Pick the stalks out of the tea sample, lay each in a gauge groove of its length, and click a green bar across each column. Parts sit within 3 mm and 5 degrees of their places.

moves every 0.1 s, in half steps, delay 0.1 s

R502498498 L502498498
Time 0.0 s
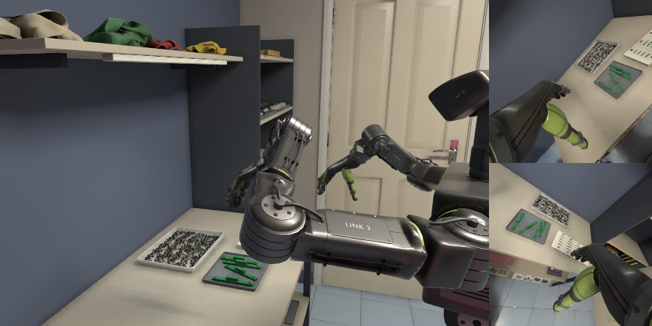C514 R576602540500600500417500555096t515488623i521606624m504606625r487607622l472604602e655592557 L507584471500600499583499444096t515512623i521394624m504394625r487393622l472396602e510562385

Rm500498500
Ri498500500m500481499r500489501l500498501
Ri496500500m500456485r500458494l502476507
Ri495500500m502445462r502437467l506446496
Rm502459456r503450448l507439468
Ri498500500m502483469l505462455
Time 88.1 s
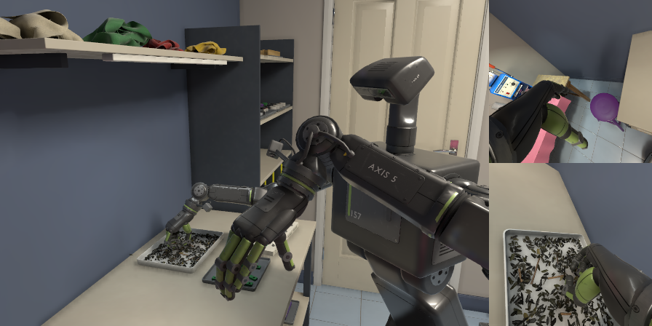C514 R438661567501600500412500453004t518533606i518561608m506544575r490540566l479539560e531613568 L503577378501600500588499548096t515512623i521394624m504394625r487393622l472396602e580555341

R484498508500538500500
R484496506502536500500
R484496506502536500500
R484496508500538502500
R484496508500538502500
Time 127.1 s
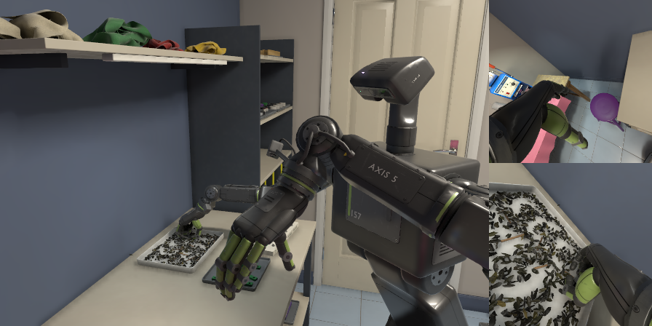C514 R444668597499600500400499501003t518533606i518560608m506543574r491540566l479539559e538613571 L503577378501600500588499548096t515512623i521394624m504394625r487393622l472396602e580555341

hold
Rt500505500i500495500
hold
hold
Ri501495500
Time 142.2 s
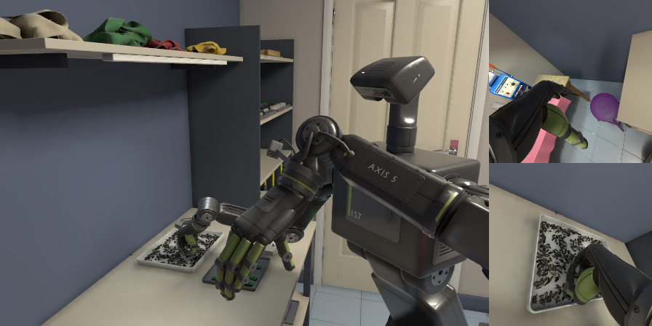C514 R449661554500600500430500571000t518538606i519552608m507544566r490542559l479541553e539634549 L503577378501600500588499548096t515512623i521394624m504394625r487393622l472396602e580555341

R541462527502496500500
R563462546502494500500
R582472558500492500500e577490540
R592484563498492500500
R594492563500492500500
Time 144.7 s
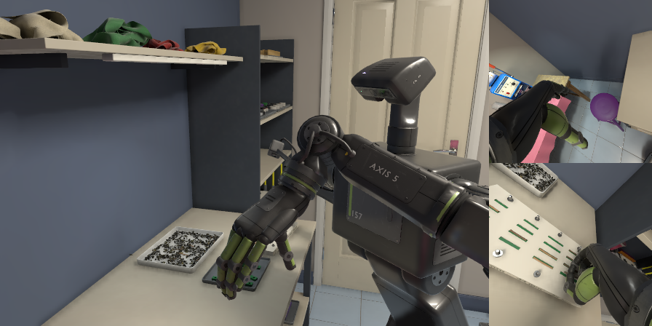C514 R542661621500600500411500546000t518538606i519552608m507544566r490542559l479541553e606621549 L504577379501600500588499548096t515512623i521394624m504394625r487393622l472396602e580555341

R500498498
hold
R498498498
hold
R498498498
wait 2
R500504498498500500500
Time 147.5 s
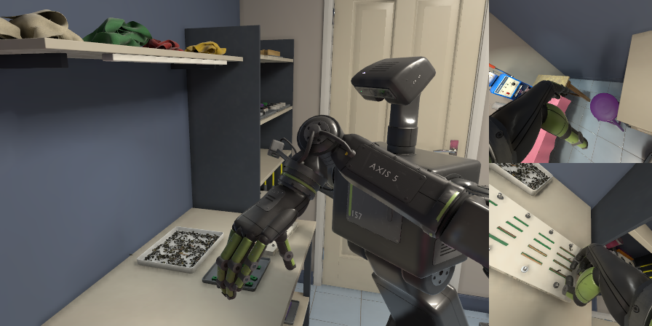C514 R545658626500600499412501547005t518533606i518562609m506544574r490540566l478539560e606618553 L504577379501600500588499548096t515512623i521394624m504394625r487393622l472396602e580555341

Ri500499499
R496494496
R480484487500492502500
R459474475502484502500
R435476462502474500500
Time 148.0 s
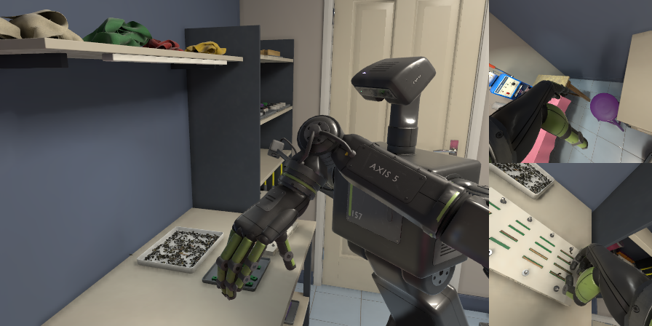C514 R542656624500600500410500544004t518534606i518561608m506544574r490540566l478539560e605618553 L504577379501600500588499548096t515512623i521394624m504394625r487393622l472396602e580555341

R417484450500466500500
R408492447500462500500
R408496447500462500500
R408496449498462500500
R408496447500462502500
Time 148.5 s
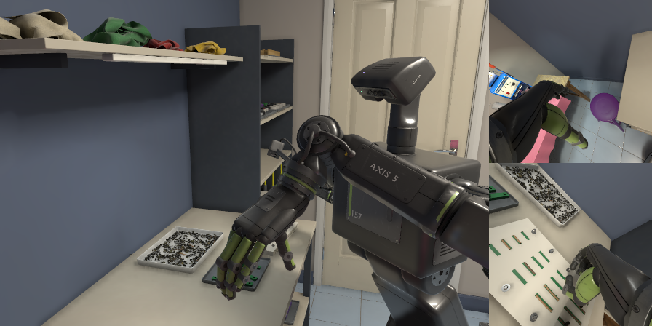C514 R517653610500600500400500509004t518534606i518561608m506544574r490540566l478539560e596618561 L503577379501600500588499548096t515512623i521394624m504394625r487393622l472396602e580555341

R410498447500462502500
R410498447500462500500
R410496449500464500500
R410496447500464500500
R410496447500462502500
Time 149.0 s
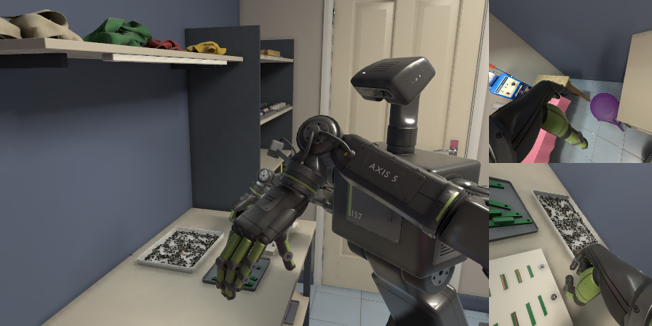C514 R495654597500600500403500478004t518534606i518561608m506544574r490540566l478539560e583617568 L503577379501600500588499548096t515512623i521394624m504394625r487393622l472396602e580555341

R410496449500462502500
R410496447500464500500
R412496447500464500500
R412496447500462502500
R412498447500462502500
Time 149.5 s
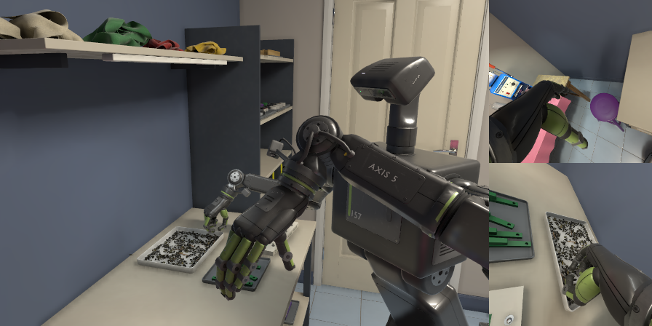C514 R470654583500600500417500445004t518534606i518561608m506544574r490540566l478539560e561614574 L503577379501600500588499548096t515512623i521394624m504394625r487393622l472396602e580555341

R410498447500464502500
R414500448500464502500
R423512454500466502500
R433526458500470500500
R449530469500478502500
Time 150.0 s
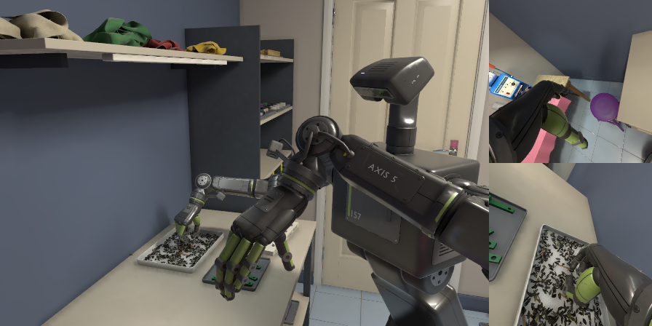C514 R447656570501600500440500420004t518534606i518561608m506544574r490540566l478539560e533607572 L503577378501600500588499548096t515512623i521394624m504394625r487393622l472396602e580555341

R465528479500486502500
R486518486
R498506494500498502500
hold
hold
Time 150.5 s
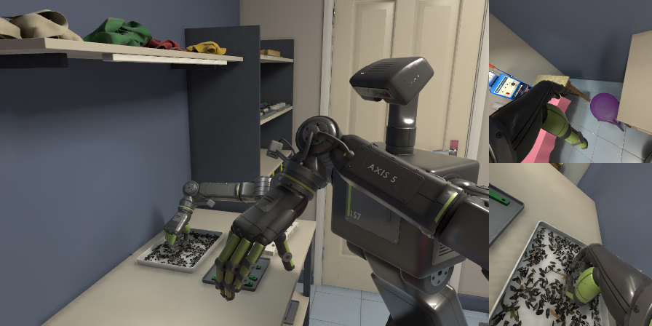C514 R440662566500600500447500415004t518534606i518561608m506544574r490540566l478539560e520606566 L503577379501600500588499548096t515512623i521394624m504394625r487393622l472396602e580555341

R502496498
hold
hold
R504494498
hold
hold
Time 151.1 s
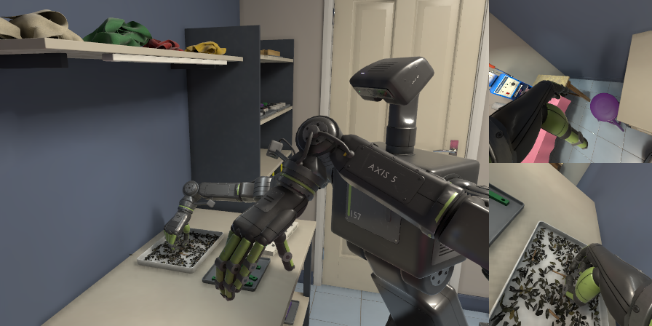C514 R440662566500600500447500415004t518534606i518561608m506544574r490540566l478539560e520606566 L503577378501600500588499548096t515512623i521394624m504394625r487393622l472396602e580555341

hold
R516508496
R528520491
R528524491
R520520491
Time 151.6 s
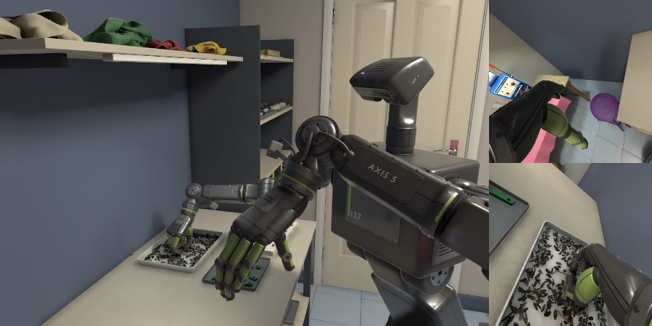C514 R444665565500600500447500415004t518534606i518561608m506544574r490540566l478539560e525609567 L503577379501600500588499548096t515512623i521394624m504394625r487393622l472396602e580555341

R514516492
R508512496
R504506498
hold
hold
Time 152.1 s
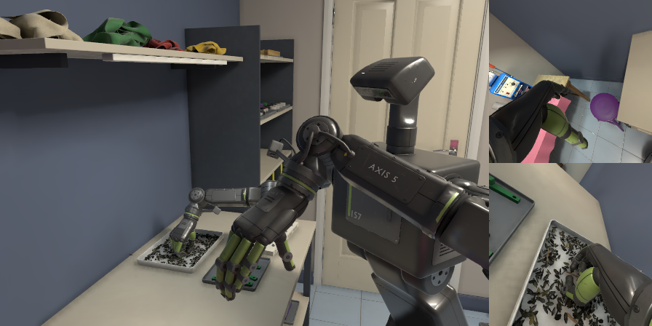C514 R445668564499600500447499415003t518533606i518561607m506544574r490540566l478539560e526611567 L503577378501600500588499548096t515512623i521394624m504394625r487393622l472396602e580555341

Rt500504500i501496501
hold
Ri501495500
R506502500t500502500i500495500
Ri500495500
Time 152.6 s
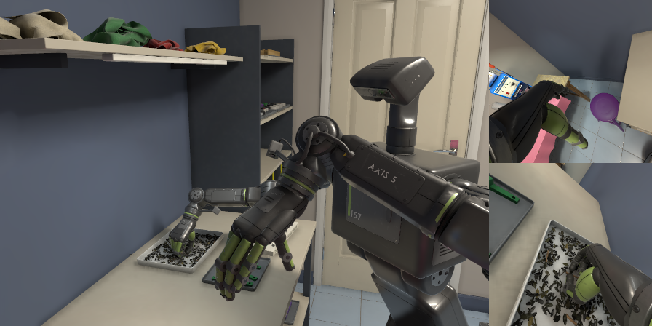C514 R445668564499600499447499415000t518537606i519557608m506544574r490540566l478539560e526611567 L503577378501600500588499548096t515512623i521394624m504394625r487393622l472396602e580555341

Rt500502500i500495500
Rt500502500i501495500
Rt500504500i501495499
R506502502502500498500t500500499i500499499
R506496502t500503498i500496498m500500499r500500499l501500499
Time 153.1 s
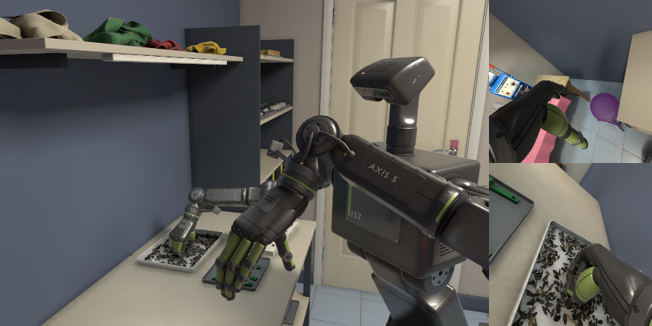C514 R445668564499600499447499415000t518539607i519553608m506543574r490540566l478539560e526611567 L503577378501600500588499548096t515512623i521394624m504394625r487393622l472396602e580555341

R506486500t500504498m500500497r500500497l501500497
R504466500t500504498i501496498
R502454500m500500497r500500497l501500497
R502466498m500500497r500500497l501500497
Rm500500497
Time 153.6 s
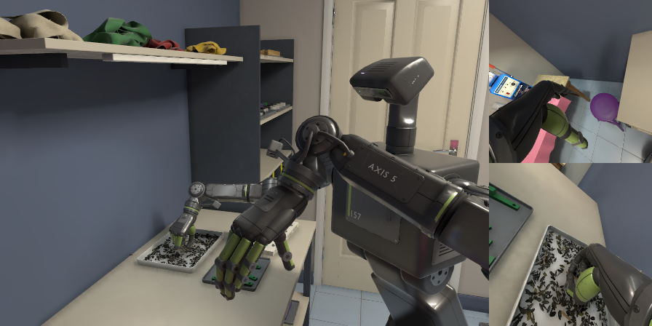C514 R445661564500600500447500415000t518539607i519553608m506544570r490540562l479539556e527609569 L503577379501600500588499548096t515512623i521394624m504394625r487393622l472396602e580555341

Rm500500497r500501497l500501498
hold
R502496500m500501498
Rm500501498r499501499l500501499
R504496500
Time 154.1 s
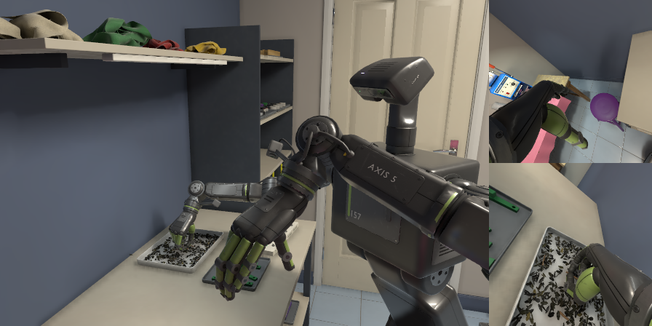C514 R445661564500600500447500415000t518539607i519553608m506544566r490541559l479540553e527608569 L503577379501600500588499548096t515512623i521394624m504394625r487393622l472396602e580555341

R504496502
hold
hold
hold
hold
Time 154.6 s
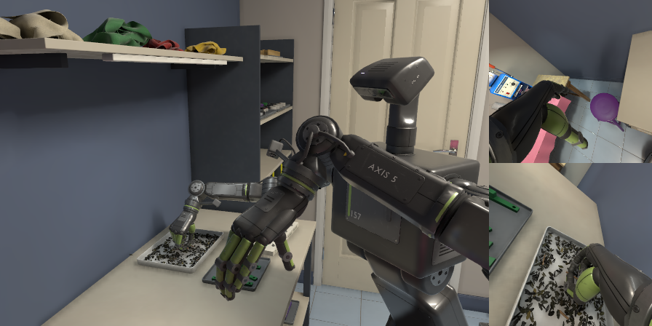C514 R446661564500600500447500415000t518539607i519553608m507545565r490541559l479541553e527608569 L503577379501600500588499548096t515512623i521394624m504394625r487393622l472396602e580555341

hold
hold
hold
hold
hold
hold
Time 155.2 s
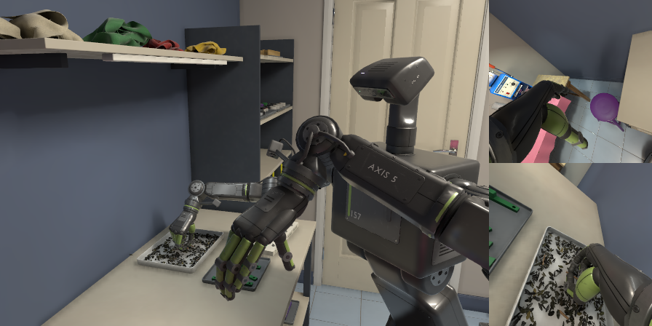C514 R446661564500600500447500415000t518539607i519553608m507545565r490541559l479541553e527608569 L503577378501600500588499548096t515512623i521394624m504394625r487393622l472396602e580555341

hold
R520480509500510502500
R539466519498520502500
R555464528498528500500
R565470534500534500500
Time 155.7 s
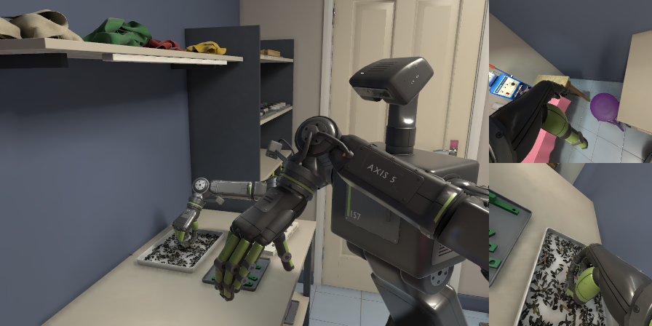C514 R449658566500600500441500419000t518539607i519553608m507545565r490541559l479541553e534608572 L503577378501600500588499548096t515512623i521394624m504394625r487393622l472396602e580555341

R571482538500536500500
R571492538500536500500
R569498538500536500500
R569498538500538500500
R569498538500538498500
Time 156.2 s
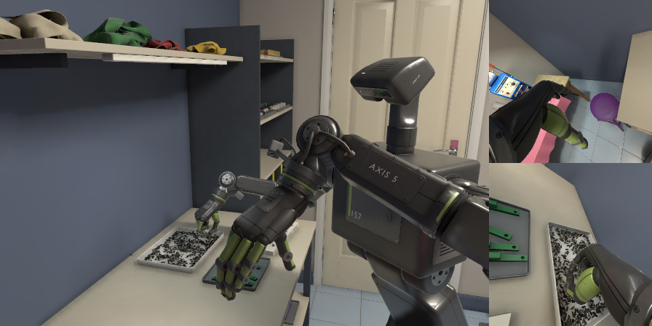C514 R467654576499600500418499443000t518539607i519553608m507545565r490541559l479541553e557614574 L503577378501600500588499548096t515512623i521394624m504394625r487393622l472396602e580555341

R569498538500536498500
R569498538500536500500
R571500538500536500500
R571500538500536500500
R569498538500536500500
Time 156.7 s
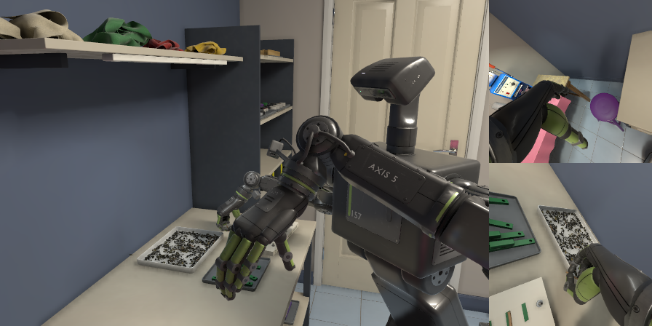C514 R486654587499600500403499475000t518539607i519553608m507545565r490541559l479541553e578618569 L503577379501600500588499548096t515512623i521394624m504394625r487393622l472396602e580555341

R569498536500536498500
R569498536500536498500
R567498536500536500500
R569498538500536500500
R569500538500536500500
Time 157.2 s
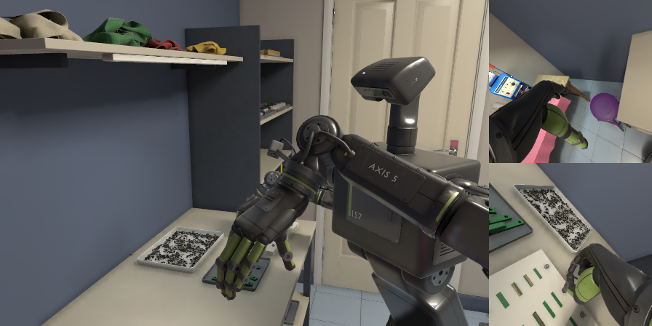C514 R504654597499600500400499509000t518539607i519553608m507545565r490541559l479541553e593619562 L503577379501600500588499548096t515512623i521394624m504394625r487393622l472396602e580555341

R569502536500536500500
R567510534500536498500
R561520532500534498500
R541530523500522500500
R520532511502512500500
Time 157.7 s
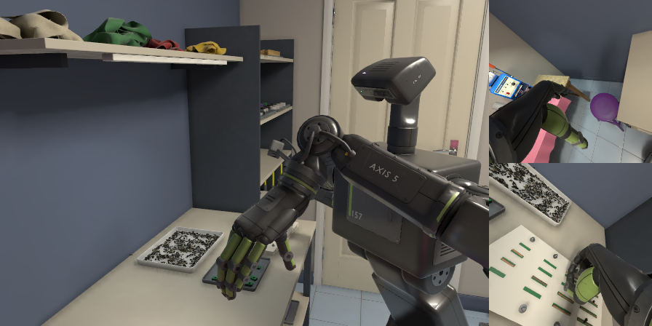C514 R522656608500600500409500542000t518539607i519553608m507545565r490541559l479541553e603620553 L503577379501600500588499548096t515512623i521394624m504394625r487393622l472396602e580555341

R508520504
R502506500
R500500498
hold
hold
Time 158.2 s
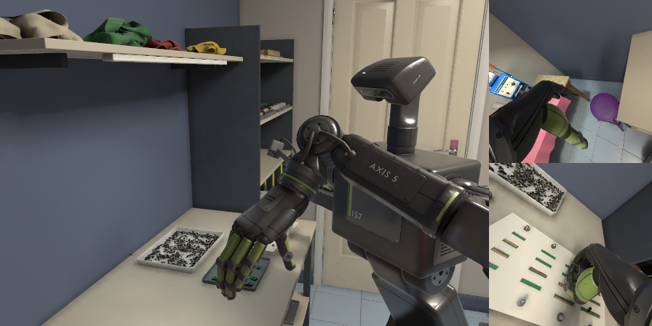C514 R525661609500600501411499546000t518539607i519553608m507545565r490541559l479541553e603622550 L503577379501600500588499548096t515512623i521394624m504394625r487393622l472396602e580555341

hold
R500498498
R498500498
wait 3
R500500498498498500500
R502502498498494500500
R502502500498492500500
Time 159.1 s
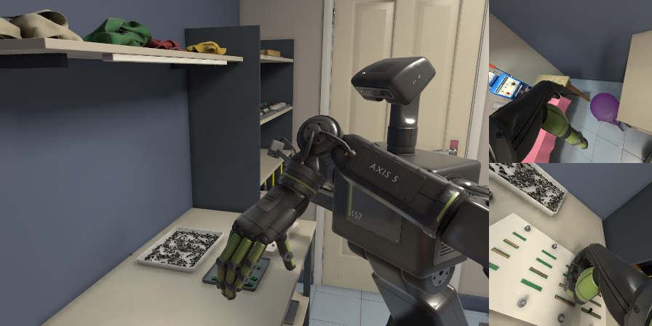C514 R525661609500600500411500546000t518539607i519553608m507545565r490541559l479541553e603622551 L503577379501600500588499548096t515512623i521394624m504394625r487393622l472396602e580555341

R502502500500492500500
R500502498500492500500
R502504498500492500500
R502506500
R500508500500498500500
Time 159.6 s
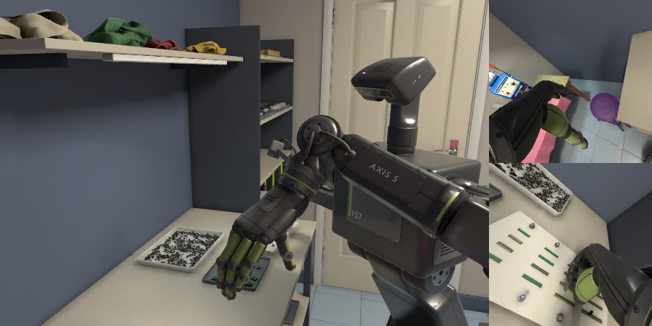C514 R525663609500600499408500539000t518539607i519553608m507545565r490541559l479541553e603621552 L503577379501600500588499548096t515512623i521394624m504394625r487393622l472396602e580555341

R498504496
Rt500503499i500497499
Rt500501500i500499500
Rt500499500i500501500
Rt500497500i500504500
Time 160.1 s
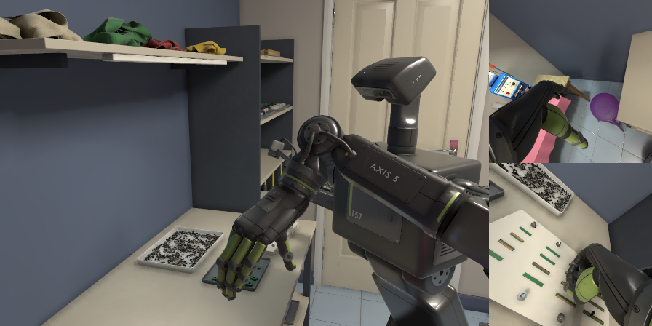C514 R525663609500600499408500538000t518538607i519553608m507545565r490541559l479541553e603621552 L504577379501600500588499548096t515512623i521394624m504394625r487393622l472396602e580555341

Rt500494500i500506500
R500500498t500492501i499509500m500499504r500499503l500499502
Rt500493501i499508500m500500506r500499504l500500503
Ri498506501m500500506r500499504l500499503
Rt500498500m500500506r500500505l501499505
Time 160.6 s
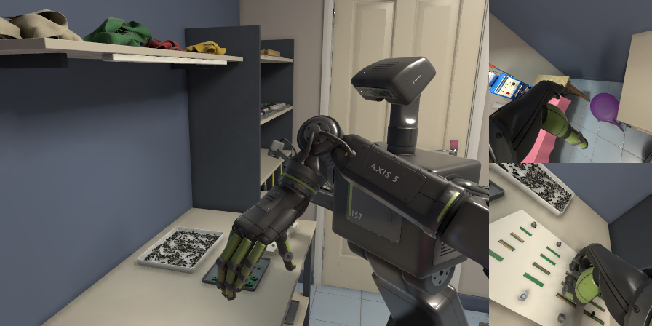C514 R525664609500600499408500538005t518532606i519561607m507544569r490540561l478540555e603621552 L503577379501600500588499548096t515512623i521394624m504394625r487393622l472396602e580555341

R502494498t500502499i500497499m500499503r500500503l501499503
R504486504t500504499i501495499m500500498r500501499l501500499
R511472526t500504499m500500497r500500497
R517464544m500500497r500500497
R513474532t500499501i500500501m500500503r500500503l500500503
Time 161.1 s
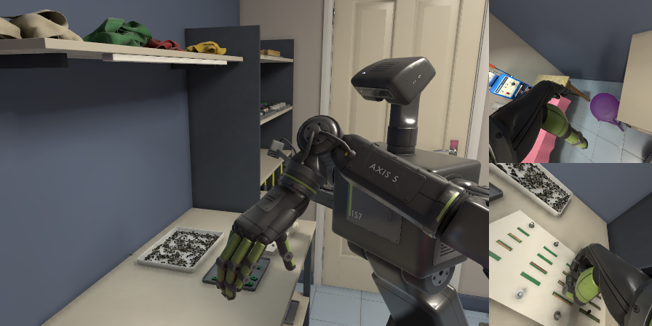C514 R526661611500600499408500538002t518534605i519559607m507544571r490541563l479539557e603620553 L503577379501600500588499548096t515512623i521394624m504394625r487393622l472396602e580555341

Ri499502501m500500502r500500502l500499502
Rm500500502r500500502l500500502
R500498498m500500502r500500501l500500501
hold
R502506498502504500500r500500501
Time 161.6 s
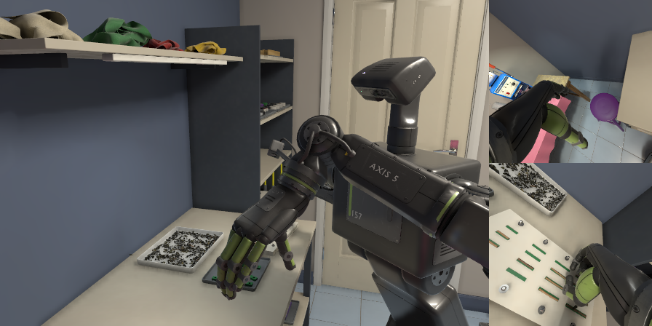C514 R527658615500600499408500538003t518533606i518560608m507543573r490540565l479539559e603617556 L503577379501600500588499548096t515512623i521394624m504394625r487393622l472396602e580555341

R502516496502510500500
R502522496502508500500
R502524498
R502520498
R500510498
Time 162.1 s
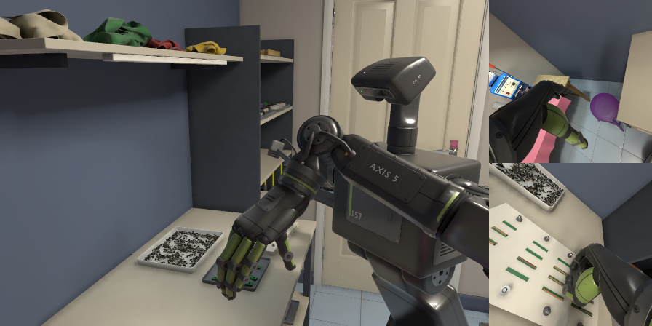C514 R528663615500600501409500542004t518533606i518561608m507543575r490540566l479539559e603620553 L503577379501600500588499548096t515512623i521394624m504394625r487393622l472396602e580555341

hold
hold
R496502500
R494502502
Ri500501501
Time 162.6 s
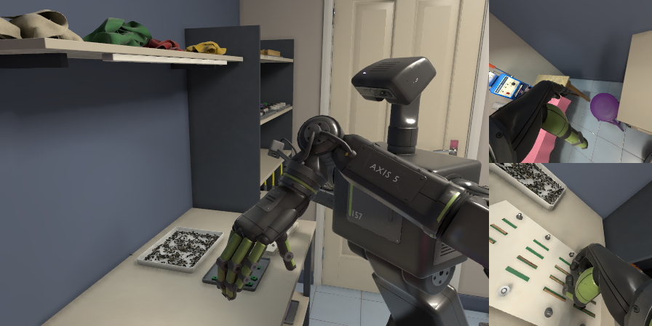C514 R527664615500600501409499542003t518533606i518560607m507543575r490540566l479539559e603620553 L504577378501600500588499548096t515512623i521394624m504394625r487393622l472396602e580555341

R498500500
R500496498
R504488500
R512474516
R517464530500502500500
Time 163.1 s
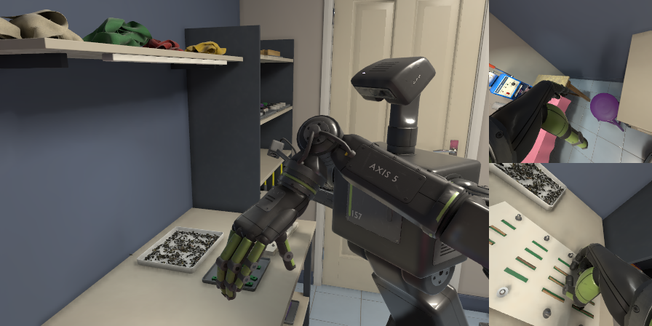C514 R527662616500600500409500542004t518533606i518561608m507543575r490540566l479539559e603620554 L503577379501600500588499548096t515512623i521394624m504394625r487393622l472396602e580555341

R511474522
R504488508
hold
hold
R482484489500504500500
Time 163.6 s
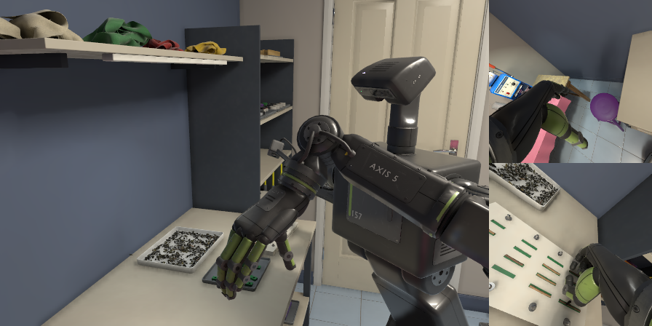C514 R529658620500600500410500543004t518533606i518561608m507543575r490540566l479539559e603617557 L503577379501600500588499548096t515512623i521394624m504394625r487393622l472396602e580555341

R459472477500512500500
R433474464500518500500
R415482456500524500500
R407490453500526500500
R405494451500526500500
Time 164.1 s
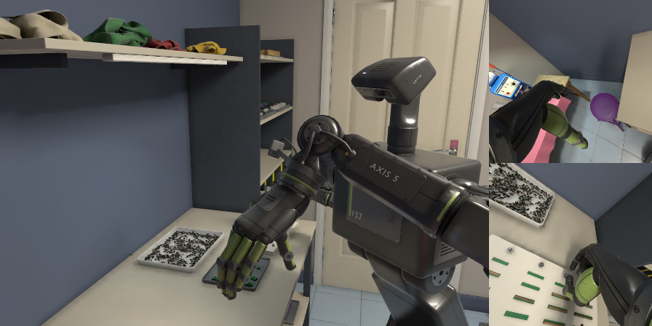C514 R514654612500600500417500556004t518533606i518561608m507543575r490540566l479539559e598619558 L504577379501600500588499548096t515512623i521394624m504394625r487393622l472396602e580555341

R407496451500528500500
R407496453500528500500
R407498453500526500500
R409498451500526500500
R409498451500526500500
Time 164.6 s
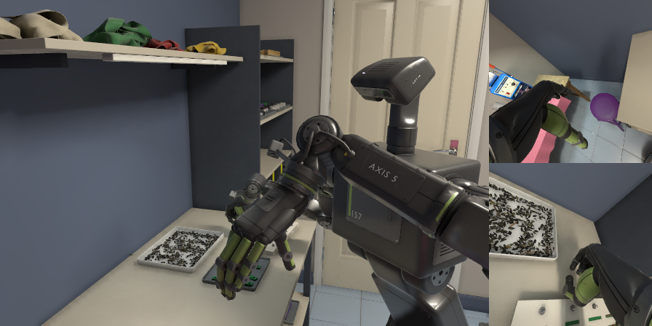C514 R486654598500600500436500577004t518533606i518561608m507543575r490540566l479539559e572629560 L503577379501600500588499548096t515512623i521394624m504394625r487393622l472396602e580555341

R409496451500526500500
R407496451500526500500
R409496451500528500500
R411498451500528500500
R413502453500526500500
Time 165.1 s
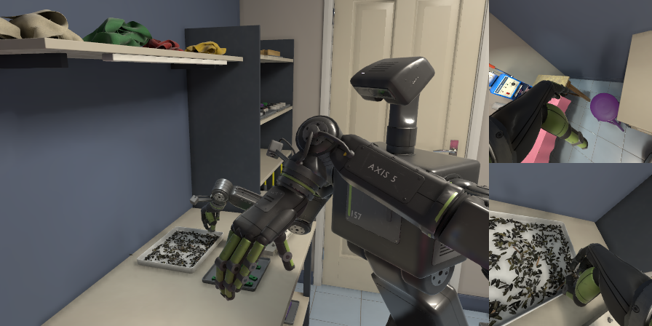C514 R463654586501600500456500590004t518533606i518561608m507543575r490540566l479539559e549630558 L503577379501600500588499548096t515512623i521394624m504394625r487393622l472396602e580555341

R421516458500522502500
R431528464500520502500
R451532473500514502500
R469526481500508500500
R488514490
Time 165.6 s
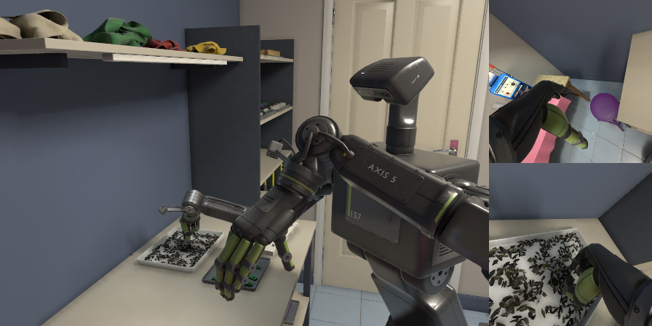C514 R444661577501600500474500597004t518533606i518561608m507543575r490540566l479539559e525629548 L503577378501600500588499548096t515512623i521394624m504394625r487393622l472396602e580555341

hold
R504498500500500502500
Re502496506
hold
hold
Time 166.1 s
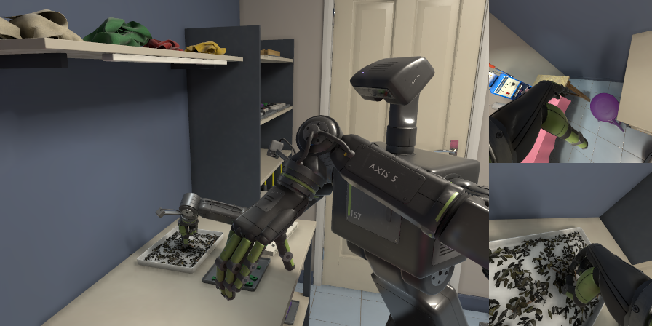C514 R443662577500600500474500597004t518533606i518561608m507543575r490540566l479539559e525628548 L503577379501600500588499548096t515512623i521394624m504394625r487393622l472396602e580555341

hold
hold
R504496500
R506496500
hold
hold
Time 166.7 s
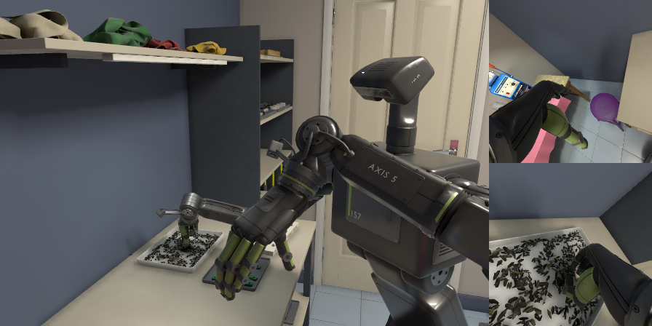C514 R444662577500600500474500597004t518533606i518561608m507543575r490540566l479539559e526628548 L503577378501600500588499548096t515512623i521394624m504394625r487393622l472396602e580555341

hold
R490508496500502500500
R478518493500504500500
R478522493
R484520494
R490514496
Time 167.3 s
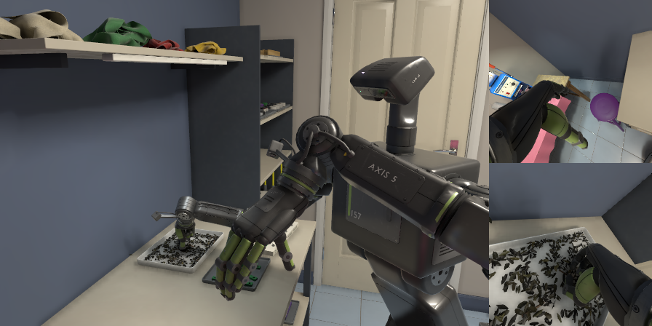C514 R440666576501600500476501597004t518533606i518561608m507543575r490540566l479539559e522627546 L503577378501600500588499548096t515512623i521394624m504394625r487393622l472396602e580555341

R496510498
hold
hold
Rt500505500i500495500
hold
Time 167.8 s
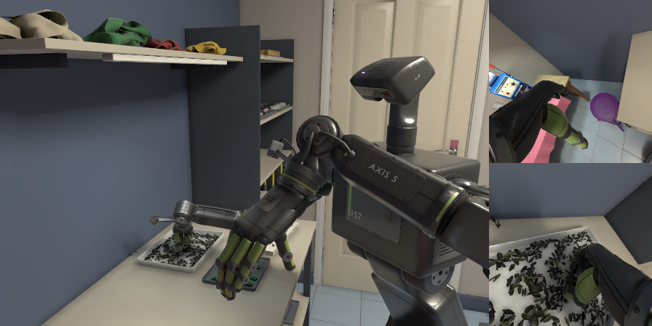C514 R438668575500600500476500597004t518533606i518561608m507543575r490540566l479539559e521627545 L503577378501600500588499548096t515512623i521394624m504394625r487393622l472396602e580555341

hold
Ri501495500
R504500496500500500500
Rt500501500i501495500
Rt500503500i500495500
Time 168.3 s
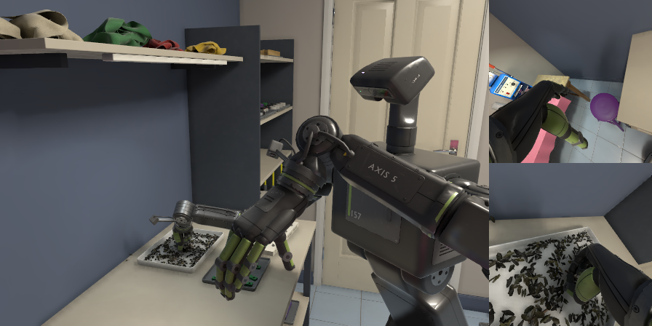C514 R438668576500600500476500597000t518538606i519555608m507543575r490540566l479539559e521627545 L503577379501600500588499548096t515512623i521394624m504394625r487393622l472396602e580555341

Rt500503500
Rt500502499i500498499m500500499
Rt501504497i501495497m500500497r500500497l500500498
Rl501500497
R504494498m500500497r500500497
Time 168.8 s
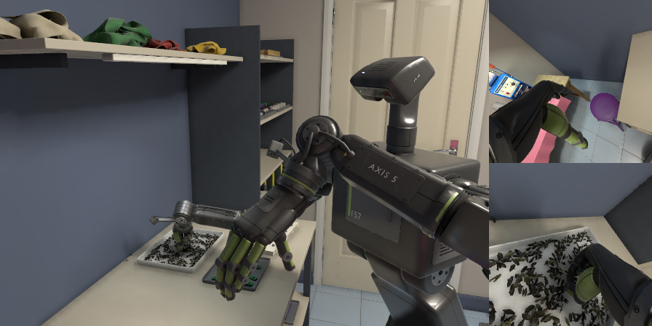C514 R438668575500600500476500597000t518538607i519553608m507544573r490540564l478539558e521627545 L503577378501600500588499548096t515512623i521394624m504394625r487393622l472396602e580555341

R504484498m500500497r500500497l501501497
R502466500
R502454500m500500497r500500497l500500498
R504464500m500500497r500501498l500501498
hold
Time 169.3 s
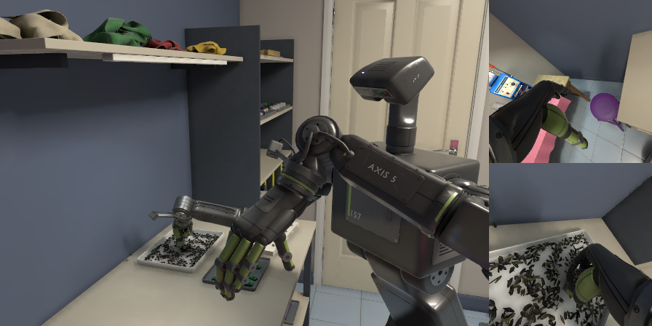C514 R438661575500600500476500597000t518538607i519552608m507544568r490540560l479540554e520626546 L503577378501600500588499548096t515512623i521394624m504394625r487393622l472396602e580555341

Rm500501498r500501499
hold
hold
hold
hold
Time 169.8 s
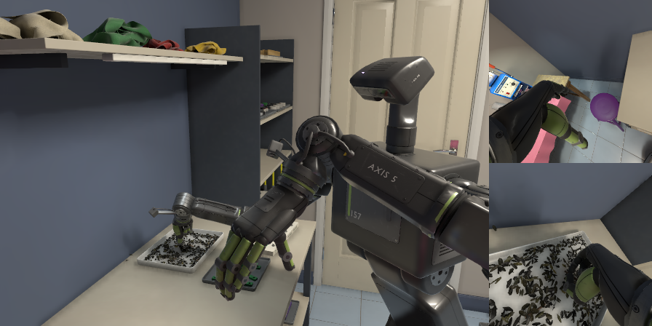C514 R438661575500600500476500597000t518538607i519552608m507545566r490541559l479541553e520626546 L503577378501600500588499548096t515512623i521394624m504394625r487393622l472396602e580555341

hold
hold
R520482505500494500500
R542466511500488502500
R569464518500480502500
